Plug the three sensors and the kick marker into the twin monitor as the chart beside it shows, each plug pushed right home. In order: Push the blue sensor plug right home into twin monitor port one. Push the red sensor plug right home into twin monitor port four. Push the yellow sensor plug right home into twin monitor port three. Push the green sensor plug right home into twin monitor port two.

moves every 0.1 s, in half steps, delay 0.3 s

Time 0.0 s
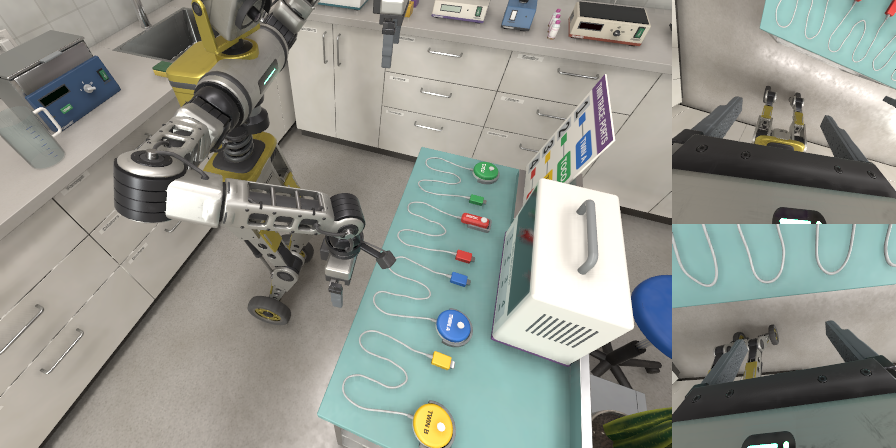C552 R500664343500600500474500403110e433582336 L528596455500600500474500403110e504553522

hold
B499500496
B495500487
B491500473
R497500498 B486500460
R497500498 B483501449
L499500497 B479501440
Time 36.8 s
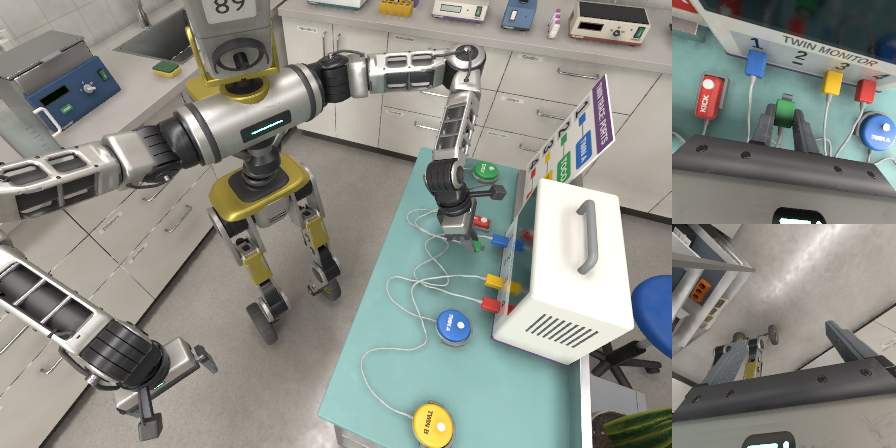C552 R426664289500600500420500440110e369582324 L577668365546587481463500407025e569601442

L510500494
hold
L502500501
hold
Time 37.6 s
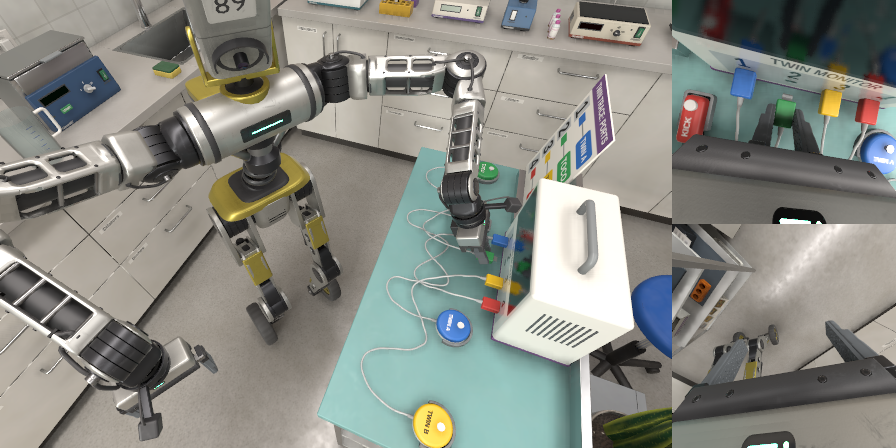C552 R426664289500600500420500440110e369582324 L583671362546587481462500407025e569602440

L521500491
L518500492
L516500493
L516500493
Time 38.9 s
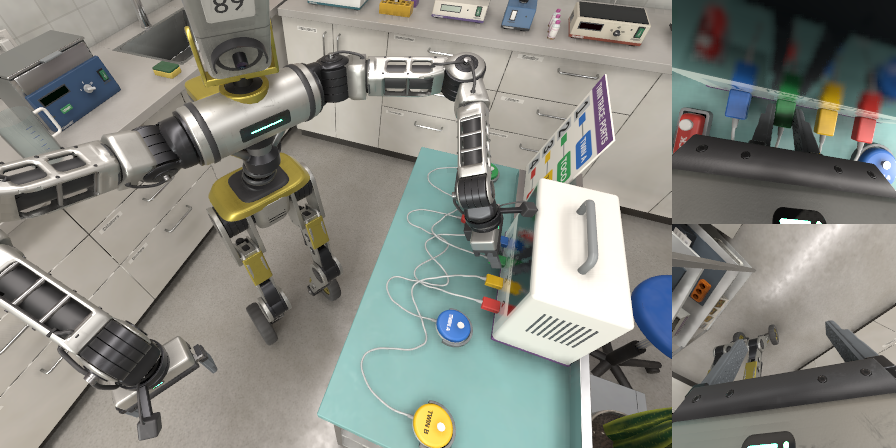C552 R426664289500600500420500440110e369582324 L589671359545587481462500407025e569602438

hold
hold
L499500502500500500521
L499498502
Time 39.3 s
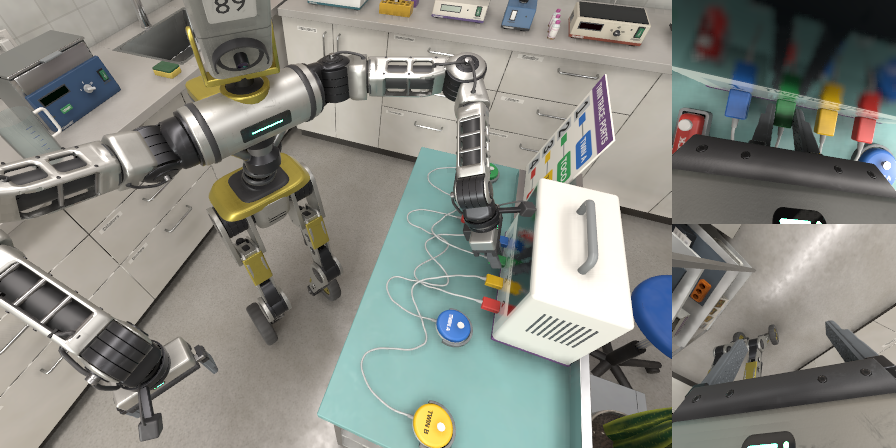C552 R426664289500600500420500440110e370582324 L589671359546587481462500407025e569602439

L493484505
L482466508
L465452513
L450446520
L437446527
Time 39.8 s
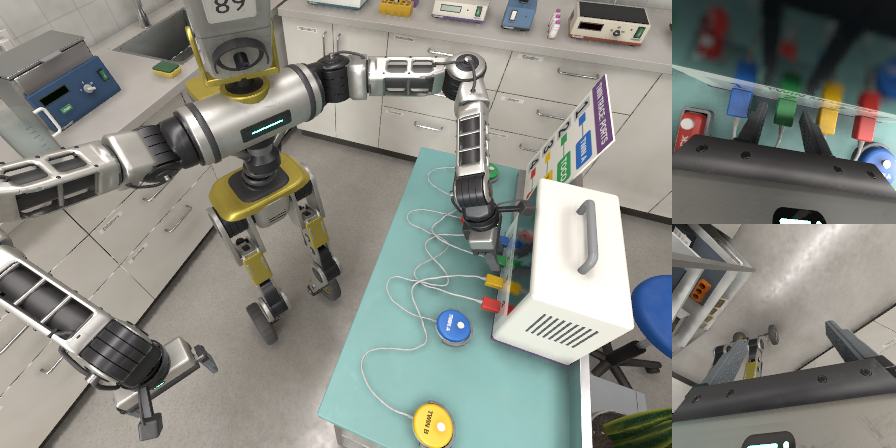C552 R426664289500600500420500440110e369582324 L588669360546587481462500407046e569601440

L429450529
L432456526
L444464522
L464476514
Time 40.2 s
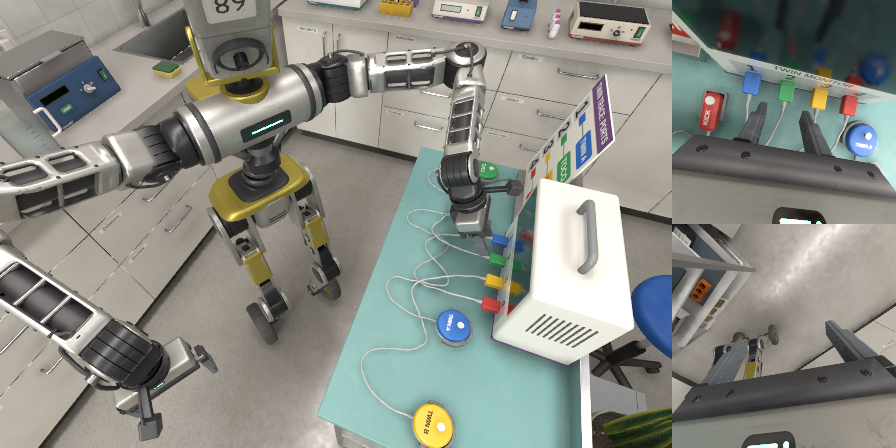C552 R426664289500600500420500440110e369582324 L576658365546586480462499408046e569596445

L480488507
L491496504
L495498502
hold
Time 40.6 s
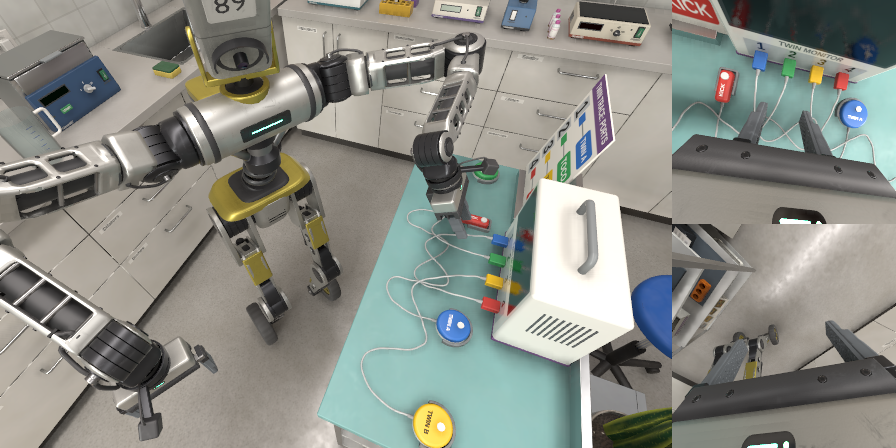C552 R426664289500600500420500440110e369582324 L567651369546586480462499407046e568594446

hold
hold
hold
hold
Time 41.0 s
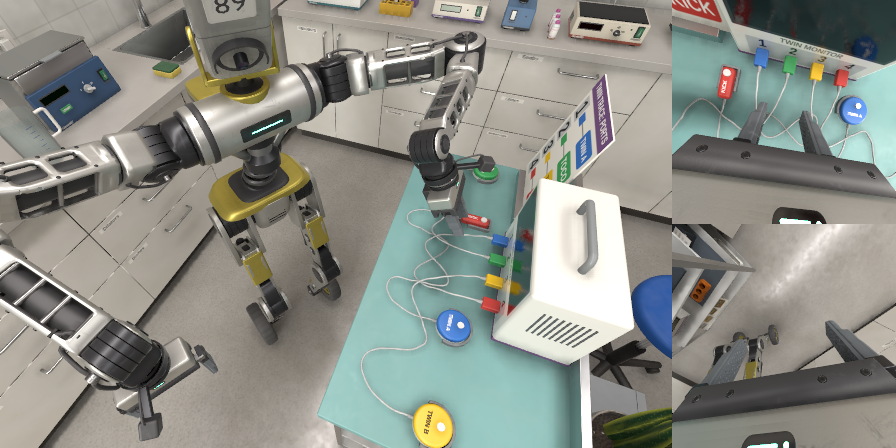C552 R426664289500600500420500440110e369582324 L565650369546587481462500407046e568594446

hold
hold
hold
hold
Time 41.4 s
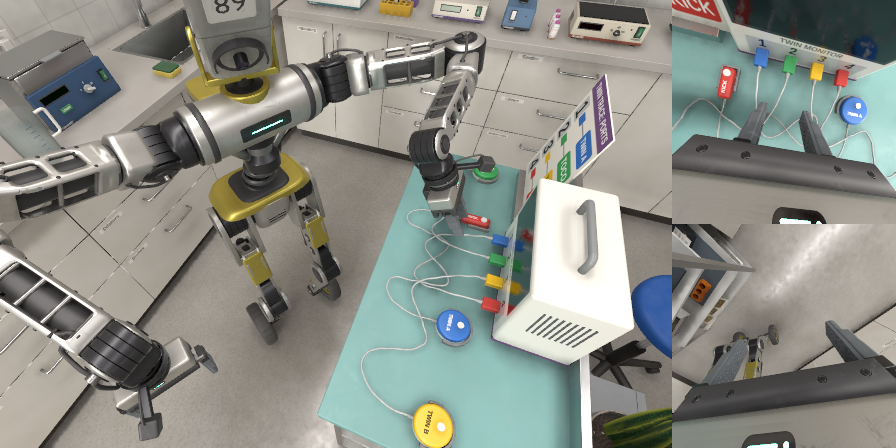C552 R426664289500600500420500440110e369582324 L565650369546587481462500407046e568594446

hold
hold
hold
hold
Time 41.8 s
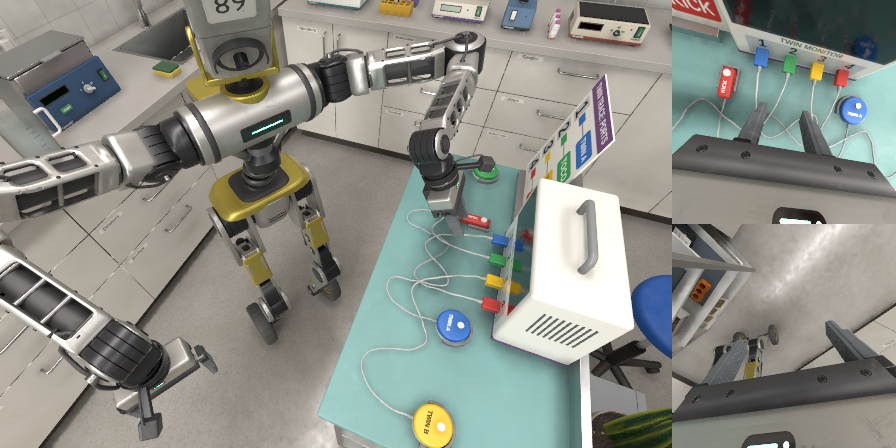C552 R426664289500600500420500440110e369582324 L565650369546587481462500407046e568594446

done
